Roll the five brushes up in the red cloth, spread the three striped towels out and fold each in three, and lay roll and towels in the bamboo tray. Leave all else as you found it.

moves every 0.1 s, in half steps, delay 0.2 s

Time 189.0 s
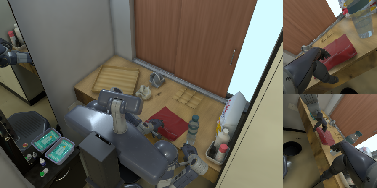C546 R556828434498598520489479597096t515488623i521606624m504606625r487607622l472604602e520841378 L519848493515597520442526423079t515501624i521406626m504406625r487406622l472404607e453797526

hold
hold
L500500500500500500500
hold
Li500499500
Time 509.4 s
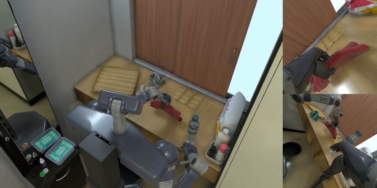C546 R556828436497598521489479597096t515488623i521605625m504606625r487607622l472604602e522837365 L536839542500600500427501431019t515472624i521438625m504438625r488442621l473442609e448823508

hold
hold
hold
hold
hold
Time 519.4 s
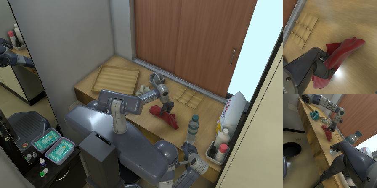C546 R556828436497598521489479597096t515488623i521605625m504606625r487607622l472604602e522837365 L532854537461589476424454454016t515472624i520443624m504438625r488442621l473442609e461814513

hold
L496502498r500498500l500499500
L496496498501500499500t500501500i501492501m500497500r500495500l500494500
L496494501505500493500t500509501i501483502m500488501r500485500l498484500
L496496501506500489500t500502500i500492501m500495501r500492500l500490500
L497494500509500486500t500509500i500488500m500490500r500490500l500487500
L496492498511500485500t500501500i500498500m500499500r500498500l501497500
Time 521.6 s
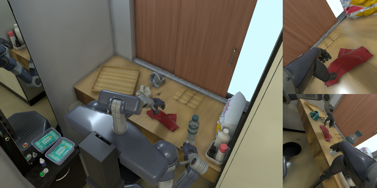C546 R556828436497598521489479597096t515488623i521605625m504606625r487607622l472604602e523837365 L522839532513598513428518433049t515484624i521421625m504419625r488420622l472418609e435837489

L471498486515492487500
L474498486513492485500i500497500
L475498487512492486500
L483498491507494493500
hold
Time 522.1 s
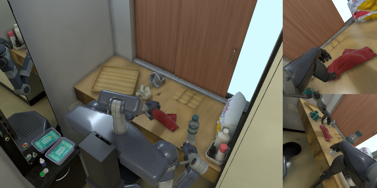C546 R556828436497598521489479597096t515488623i521605625m504606625r487607622l472604602e523837365 L516839530524594526436535431050t515486624i521420625m504420625r488420622l472418609e431843469

L499502501500500500500
hold
hold
L493508498504502496500t500496500i500504500m500504500r500504500l500504500
L487514498510504491500t500495500i500505500r500505500l500505500
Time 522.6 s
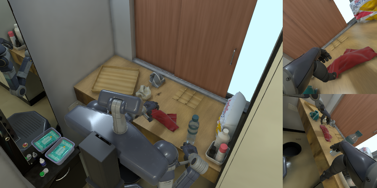C546 R556828436497598521489479597096t515488623i521605625m504606625r487607622l472604602e523837365 L515839529525593528438538431051t515486624i521420625m504420625r488420622l472418609e432844460

L486516499512504486500t500495500i500505500m500504500r500505500l500505500
L484518501512502486500t500496500i500505500m500504500r500505500l500505500e522482408
L486520502512502489500t500496500i500504500m500504500e518480424
L484518503512502489500t500499500i500501500m500500501l500502500e507482442
L486518502513502488500t500492499i500504499m500501500e494486457
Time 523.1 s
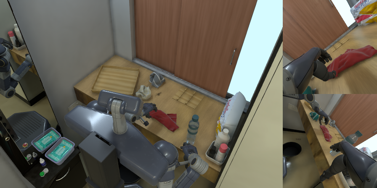C546 R556828436497598521489479597096t515488623i521605625m504606625r487607622l472604602e522837365 L512843530535586536441551437038t516480624i521428625m504427625r488427622l472426609e436840437

L484520501513502488500t500498500i500501500e485490468
L484520501512504489500t500491498i500505499m500503499e478492479
L484520501510502491500t500499500i500500501m500501500e474494489
L490518504507500493500t499503501i500499501e478498496
L496518504504500496500i500497501m500500501
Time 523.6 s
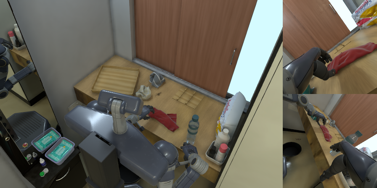C546 R556828436497598521489479597096t515488623i521605625m504606625r487607622l472604602e523837365 L509848531544578544445562445028t516473623i521431625m504428625r488428622l472426609e433838430

L500516503503500497500
L501516501
L501516501501500499500
L503516503503500497500
L504510507
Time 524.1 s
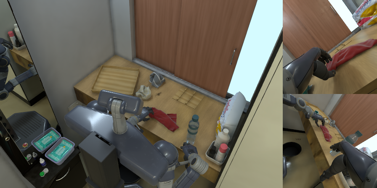C546 R556828436497598521489479597096t515488623i521605625m504606625r487607622l472604602e523837365 L509853532546575547447566447034t515477625i521429626m504428626r488428622l472426609e428838431

L505502509
L508500509
L508500509
L508500509
L507500507
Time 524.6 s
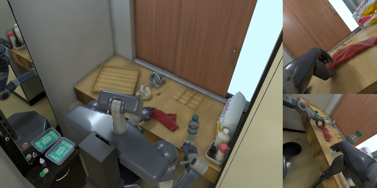C546 R556828436497598521489479597096t515488623i521605625m504606625r487607622l472604602e523837365 L511855534547574548448567448034t515477625i521429626m504428626r488428622l472426609e428839434

L504500504
Lt501501500
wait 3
Lt500502500
L501500499
hold
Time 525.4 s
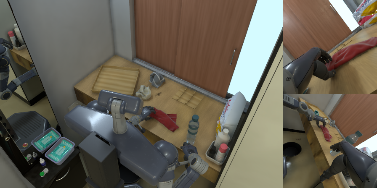C546 R556828436497598521489479597096t515488623i521605625m504606625r487607622l472604602e523837365 L512855536547574548447567448034t515477624i521429626m504428626r488428622l472426609e429840436

hold
hold
L501500501494500505500
L504500502487500512500
L504500504484500515500
L501502504484500515500t500499501i500503500m500503500r500503500l500503500
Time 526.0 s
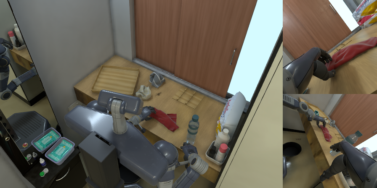C546 R556828436497598521489479597096t515488623i521605625m504606625r487607622l472604602e523837365 L512855536545577545445564445034t515477624i521429626m504428626r488428622l472426609e432840436

L499502501491500511500t501493499i500505499m500503499r500507500l500507500
L494504497t501485497i500510498m500505499r500507500l500507500
L493502495501500499500t502479494i499513497m500507498r500506500l500506500
L495502494503500494500r500504500
L495502494t501489496i500507498m500506498r500504500l500504500
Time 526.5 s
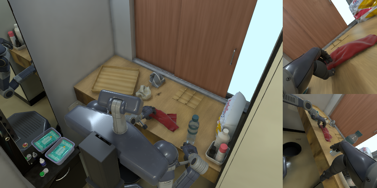C546 R556828436497598521489479597096t515488623i521605625m504606625r487607622l472604602e523837365 L512856536537585538440553440018t516467623i521436624m504432625r488435622l472433609e434841439

L495502494503500497500i500505499m500504499r500504500l500504500
L495502494506500495500t500495499m500503500l500504500
L495502494507500493500t500495499i500506499r500503500
L493504495506500495500t500493498i500506498m500503500r500503500l500502500
L493504495506500495500i500507498m500503500r500503500l500503500
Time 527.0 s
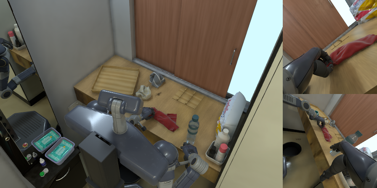C546 R556828436497598521489479597096t515488623i521605625m504606625r487607622l472604602e523837365 L511857534541582540442557442001t517457620i521442624m504439623r488440622l472438609e433840436

L493506495t500495498r500503500
L494506497t500494498m500503500l500502500
Lt501493498i499508498r500503499l500502500
Lt501491497m500504499
Lt501490496i499509497r500502500
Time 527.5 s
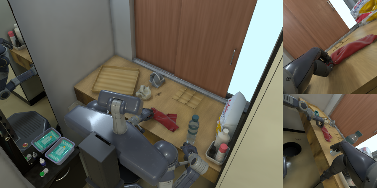C546 R556828436497598521489479597096t515488623i521605625m504606625r487607622l472604602e523837365 L510857533544578544444562445000t516456620i521443624m504442624r488443622l472442609e431839433

Li500510497m500503500r500502500l500502500
L501496504
L502482509497500503500t501489496m500503500
L502478509i499511496r500502500l500501500
L502478509497500503500t501488496m500502499l500501500
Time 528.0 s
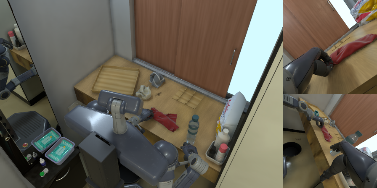C546 R556828436497598521489479597096t515488623i521605625m504606625r487607622l472604602e523837365 L510856534543579544444561444000t516456621i521443625m504445624r487446621l472445609e432839434

L502476509497500503500i499512496m500503499r500502500l500502500
L502478509497500503500
L504480507497500503500t502488495i499513495r500501500
L501480507497500503500i499514495r500501500l500501500
L500488503t502487494m501503499
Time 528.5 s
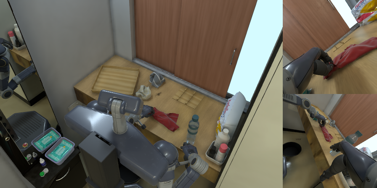C546 R556828436497598521489479597096t515488623i521605625m504606625r487607622l472604602e523837365 L512851537541582541442558442000t516455622i521442626m504446624r487448621l472447609e434841439

Lr500501500
hold
L497498500r500501500l500501500
hold
hold
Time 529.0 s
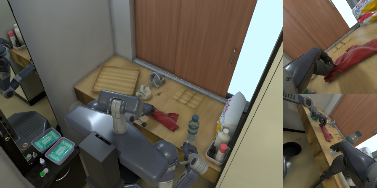C546 R556828436497598521489479597096t515488623i521605625m504606625r487607622l472604602e523837365 L512849537540583540442556442000t516456622i521443626m505447624r487449622l472447609e434841441

hold
hold
hold
hold
hold
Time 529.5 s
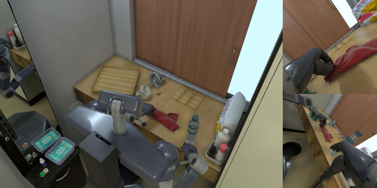C546 R556828436497598521489479597096t515488623i521605625m504606625r487607622l472604602e523837365 L512849537540583540442556442000t516456622i521443626m505447624r487450621l472448609e434841441

hold
L498488504497500503500
L498478510494500505500
L498474513493500507500
L498476513493500507500
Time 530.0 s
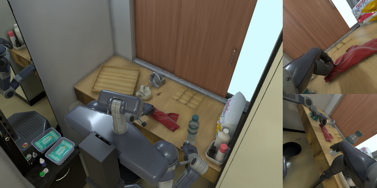C546 R556828436497598521489479597096t515488623i521605625m504606625r487607622l472604602e523837365 L512847538539584539441555441000t516456622i521443626m505447624r487450621l472448609e434842445

L498474513494500505500
L497474511494500505500
L496478514494500508500
L499482517494500508500
L502484517494500505500e491496562
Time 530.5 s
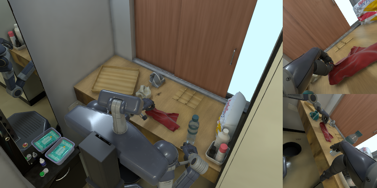C546 R556828436497598521489479597096t515488623i521605625m504606625r487607622l472604602e523837365 L511841542533588533438547437000t516456622i521443626m505447624r487450621l472448609e433844459

L502484517494500505500
L498484518493500507500
L501482516494500505500
L501488510497500503500
hold
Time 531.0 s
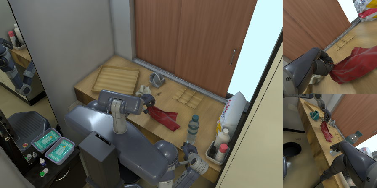C546 R556828436497598521489479597096t515488623i521605625m504606625r487607622l472604602e523837365 L511837547527592528435539435000t516456622i521443626m505447624r487450621l472448609e431842475

hold
hold
hold
hold
hold
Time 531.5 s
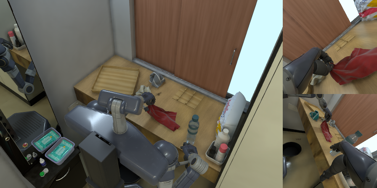C546 R556828436497598521489479597096t515488623i521605625m504606625r487607622l472604602e523837365 L512836547527593527435538434000t516456622i521443626m505447624r487450621l472448609e431841476

hold
hold
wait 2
L499498501499500501500
L498492515496498504500
L496486531491494508500
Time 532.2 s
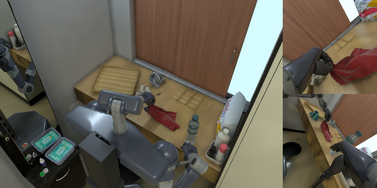C546 R556828436497598521489479597096t515488623i521605625m504606625r487607622l472604602e523837365 L512836548526593526434537434000t516456622i521443626m505447624r487450621l472448609e431841477

L495484539490494509500
L495482539488494511500
L497482538488494511500
L497484538490494509500
L502494536491496508500
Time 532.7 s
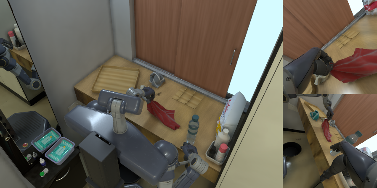C546 R556828436497598521489479597096t515488623i521605625m504606625r487607622l472604602e523837365 L511832558516597518435524428000t516456622i521443626m505447624r487450621l472448609e433834495

L505504536491496508500
L507510534491496508500
L507512534493496507500
L507512534493496507500
L505510533493498507500
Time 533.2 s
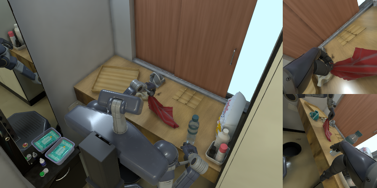C546 R556828436497598521489479597096t515488623i521605625m504606625r487607622l472604602e523837365 L512833567508599509437512424000t516456622i521443626m505447624r487450621l472448609e437827506

L503506519496498504500
L500500506
L499498499
hold
hold
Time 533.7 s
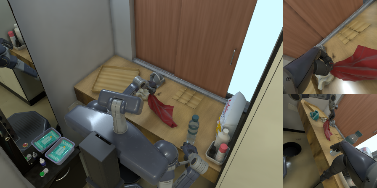C546 R556828436497598521489479597096t515488623i521605625m504606625r487607622l472604602e523837365 L513835572505600506438507422000t516456622i521443626m505447624r487450621l472448609e439824509

hold
L508508500499502501500
L518516502497502503500
L524518503497502503500
L524516503497502503500
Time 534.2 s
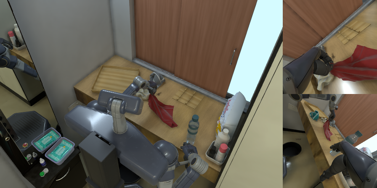C546 R556828436497598521489479597096t515488623i521605625m504606625r487607622l472604602e523837365 L515837572504600504437506423000t516456622i521443626m505447624r487450621l472448609e440823510

L524516503497502503500
L524518503497502503500
L524518503497504503500
L521518502497504503500
L515520502496502504500
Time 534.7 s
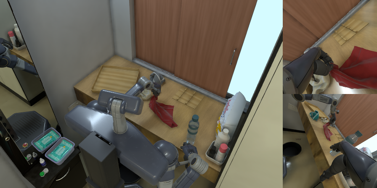C546 R556828436497598521489479597096t515488623i521605625m504606625r487607622l472604602e523837365 L522842573501600501435501424000t516456622i521443626m505447624r487450621l472448609e445821512

L514522504494502505500
L514522504494502505500
L513524502494502505500
L510524502494502505500
L510524502494502505500e515482511
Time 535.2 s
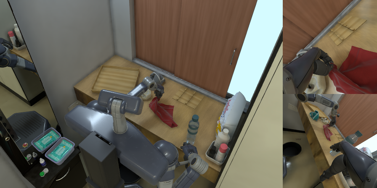C546 R556828436497598521489479597096t515488623i521605625m504606625r487607622l472604602e522837365 L526849574496600495433494426000t516456622i521443626m505447624r487450621l472448609e450818514

L511524503494502505500
L511522503494502505500
L506514500t501494498i500508497m500499500r500496501l500496500
Lt500507501i500498499m499492501r500489500l499491500
Lt499517502i500491499m499487501r500484501l500484500
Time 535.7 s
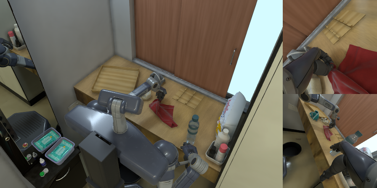C546 R556828436497598521489479597096t515488623i521605625m504606625r487607622l472604602e522837365 L529855575490599490433486428000t516456622i521443626m505446624r487449622l472448609e454814516

Lt499519503i500489500m500488501r500489500
Lr500492500
Lt500505500i500497500l501496500
Lt500501500
hold
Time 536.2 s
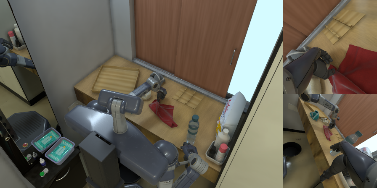C546 R556828436497598521489479597096t515488623i521605625m504606625r487607622l472604602e522837365 L529855575491599490433486427027t515474625i521432625m504433625r487433622l472432609e454814516

hold
L500486497t500502500i500498500m500498500r500498500l500498500
L501474499
L501470499
L502472496
L502470496
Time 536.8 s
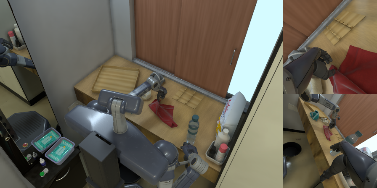C546 R556828436497598521489479597096t515488623i521605625m504606625r487607622l472604602e522837365 L529852575491599490433486427030t515476624i521431625m504431625r487431622l473429609e454813517

L502470493t500504500i500496500m500496500r500495500l500496500
L502472479503502497500t500512500i500487500m500487500r500489500l500488500
L502474460505502493500t500520500i500480500m500484500r500485500l500480499
L502474452505504493500t500521500i500479500m500482500r500480500l499480497
L504474451506504495500m500486500r500484500
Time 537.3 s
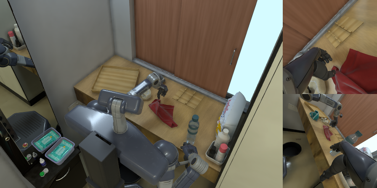C546 R556828436497598521489479597096t515488623i521605625m504606625r487607622l472604602e522837365 L530844572492599492432489428045t515483625i521423625m504423626r487423622l473420610e453814516

L505474452506504495500
L505476452506504495500
L502476452506504495500
L502474452505504493500
L505474452505504493500e492510494
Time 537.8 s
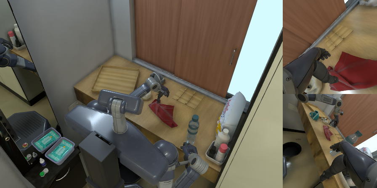C546 R556828436497598521489479597096t515488623i521605625m504606625r487607622l472604602e522837365 L532837559498600498429497430080t515501624i521406625m504406626r487405622l472404607e450820512

L505476455506502495500
L501486472503502497500
hold
hold
hold
